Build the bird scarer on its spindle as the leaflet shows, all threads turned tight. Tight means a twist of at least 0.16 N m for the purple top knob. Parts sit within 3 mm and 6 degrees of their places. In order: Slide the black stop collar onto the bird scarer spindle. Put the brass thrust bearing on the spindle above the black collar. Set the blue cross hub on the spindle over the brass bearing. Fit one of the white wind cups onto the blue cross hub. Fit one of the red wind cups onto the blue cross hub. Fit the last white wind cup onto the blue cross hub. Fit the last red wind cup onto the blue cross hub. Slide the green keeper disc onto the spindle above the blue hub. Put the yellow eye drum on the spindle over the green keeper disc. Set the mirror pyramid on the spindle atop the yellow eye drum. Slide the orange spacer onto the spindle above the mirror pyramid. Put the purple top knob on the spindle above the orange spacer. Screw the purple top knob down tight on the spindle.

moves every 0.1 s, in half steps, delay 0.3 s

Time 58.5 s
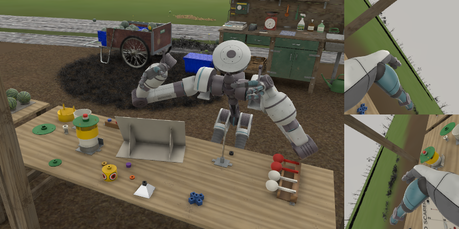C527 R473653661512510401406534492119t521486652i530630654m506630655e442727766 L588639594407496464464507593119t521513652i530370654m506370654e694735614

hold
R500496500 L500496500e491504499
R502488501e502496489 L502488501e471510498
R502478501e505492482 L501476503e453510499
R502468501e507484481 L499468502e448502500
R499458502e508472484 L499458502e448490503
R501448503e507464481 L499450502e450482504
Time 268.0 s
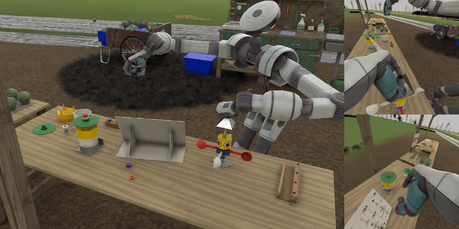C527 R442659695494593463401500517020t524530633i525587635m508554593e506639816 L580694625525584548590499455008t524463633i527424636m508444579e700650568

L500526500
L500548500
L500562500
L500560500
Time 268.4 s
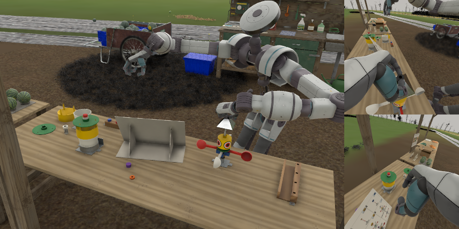C527 R442659695494593463401500517020t524530633i525587635m508554593e506639816 L580695625525584548589499455008t525463633i527425636m508444579e700650568

L500548500
L502534501
L502522501
L502510501
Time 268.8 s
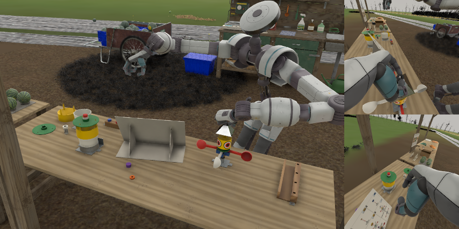C527 R442659695494593463401500517020t524530633i525587635m508554593e506639816 L580707625525584548589499455008t525463633i527424636m508444579e700653568

hold
hold
L502498501
L502496501500502500500
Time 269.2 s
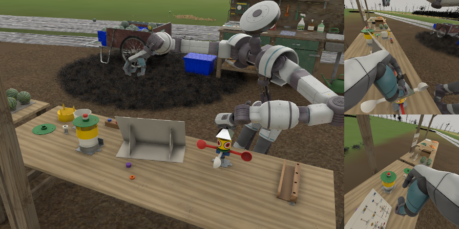C527 R442659695494593463401500517020t524530633i525587635m508554593e506639816 L580711625525584548589499455008t525462633i527424636m508444579e699655568

L502496501500506500500
L502496501500508500500
L502500501
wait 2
L502500501
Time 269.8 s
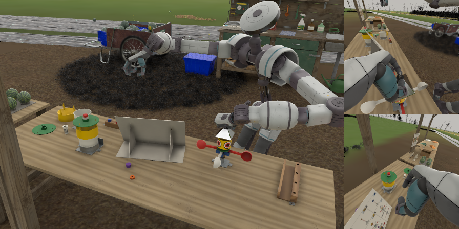C527 R442659695494593463401500517020t524530633i525587635m508554593e506639816 L580711625526584547588499452008t525462633i527424636m508444579e698656568

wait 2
Lt500495499i500505498
Lt499500500i500501500
Lt500501500i500499500
hold
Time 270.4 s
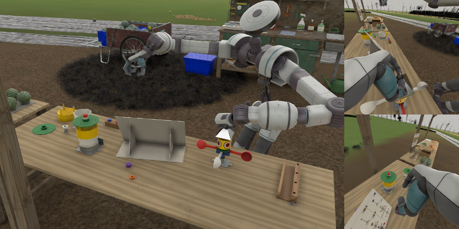C527 R442659695494593463401500517020t524530633i525587635m508554593e506639816 L580711625527584547588499452008t525462633i527424636m508444579e698657568

Lt500501500i500499500
Lt500502500i500499500
Lt501506502i500495500m500500501
Lt500509501i498489499m500501506
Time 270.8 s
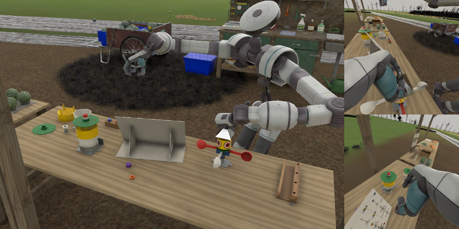C527 R442659695494593463401500517020t524530633i525587635m508554593e506639816 L580711625527584547588499452010t525464633i527423636m508444579e698657568

Lt500506500i498489499m500500507
Lt499501499i498495500m500500507
Lm500500507
Li500502500m500501506
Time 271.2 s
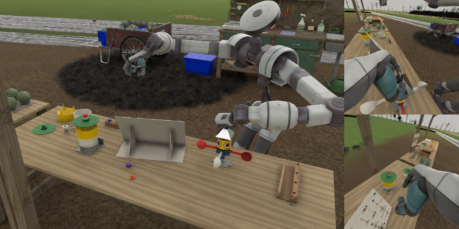C527 R442659695494593463401500517020t524530633i525587635m508554593e506639816 L580711625527584547588499452021t525471634i526415635m508445582e698657568

Lm500501505
L500496500
L497494493
L491492485
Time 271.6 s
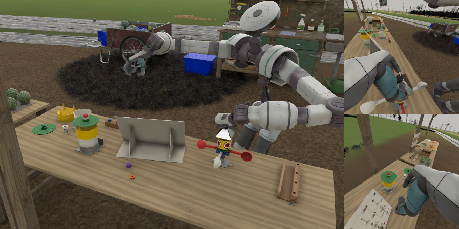C527 R442659695494593463401500517020t524530633i525587635m508554593e506639816 L580711625527584547588499452021t524470633i525413635m508445591e698656568

L483488470
L476478456
L473476438499490502500
L476482418496474502500
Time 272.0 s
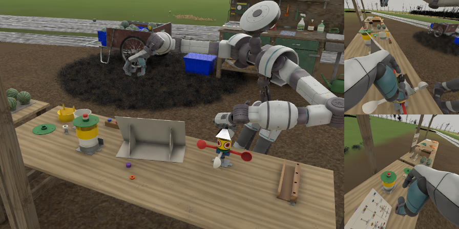C527 R442659695494593463401500517020t524530633i525587635m508554593e506639816 L579709623527584547588499452020t524470633i525413635m508446593e698657568

L490500404493458503500
L507522396492448502500
L520542394490442501500
L525552400490440501500
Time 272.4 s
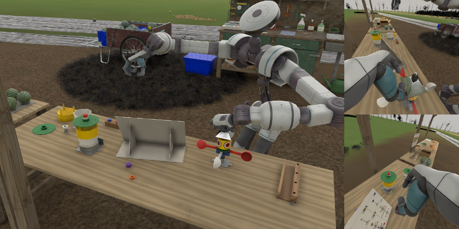C527 R442659695494593463401500517020t524530633i525587635m508554593e506639816 L574705609520585549593499463020t524470633i525413635m508446593e697656568

L526554407490440501500
L525552409488440500500
L523546415488442500500
L519540425489446498500e517458511
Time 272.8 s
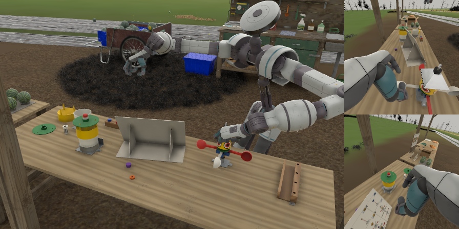C527 R442659695494593463401500517020t524530633i525587635m508554593e506639816 L576713588500588548600499501020t524470633i525413635m508446593e709640570

L515534436492452497500e510474506
L512528444492460497500
L510524450492464497500
L508524453492466497500
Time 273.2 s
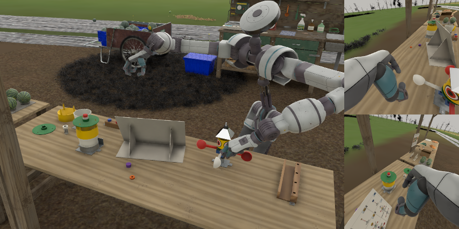C527 R442659695494593463401500517020t524530633i525587635m508554593e506639816 L579722571484591540592499540020t524470633i525413635m508446593e715628573

L508524450495464497500
L508524443495460497500
L507528433494454494500
L506532423493448493500
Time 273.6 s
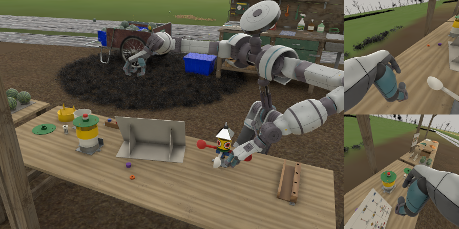C527 R442659695494593463401500517020t524530633i525587635m508554593e506639816 L581727560477592531579499562020t524470633i525413635m508446593e716626574

L508536413494444491500
L508540405494440491500
L508540401494440491500
L508542398495440490500
